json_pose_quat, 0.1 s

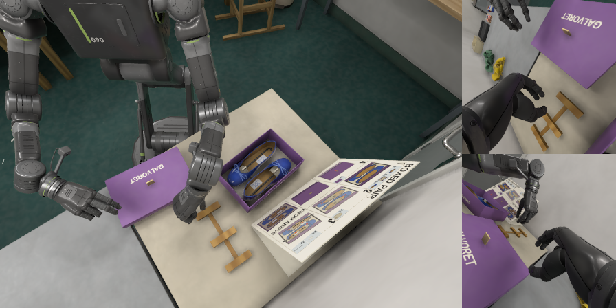R 518 0 133, 21 54 -82, 30 76 58, 46, tips 15 16 124, 24 78 125, 6 78 126, -10 40 66, -21 39 59. L 518 256 123, 14 30 -94, -36 90 23, 20, tips 15 -29 125, 24 -64 126, 6 -64 125, -10 -40 66, -22 -39 60. Base. Camera 689 354 902, -42 1 -91, -1 100 1
{"right": {"position": [0.518, 0.000, 0.133], "rotation": [0.056, 0.175, 0.937, 0.298], "gripper": 0.046, "thumb": [0.015, 0.016, 0.124], "index": [0.024, 0.078, 0.125], "middle": [0.006, 0.078, 0.126], "ring": [-0.010, 0.040, 0.066], "little": [-0.021, 0.039, 0.059]}, "left": {"position": [0.518, 0.256, 0.123], "rotation": [0.095, -0.170, 0.971, 0.137], "gripper": 0.020, "thumb": [0.015, -0.029, 0.125], "index": [0.024, -0.064, 0.126], "middle": [0.006, -0.064, 0.125], "ring": [-0.010, -0.040, 0.066], "little": [-0.022, -0.039, 0.060]}, "base": [0.000, 0.000, 0.000]}

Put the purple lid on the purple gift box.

{"right": {"position": [0.518, 0.000, 0.134], "gripper": 0.047, "middle": [0.006, 0.077, 0.125], "little": [-0.022, 0.039, 0.059]}, "left": {"position": [0.512, 0.230, 0.122], "rotation": [0.122, -0.046, 0.986, 0.108], "ring": [-0.010, -0.041, 0.066], "little": [-0.021, -0.039, 0.060]}}
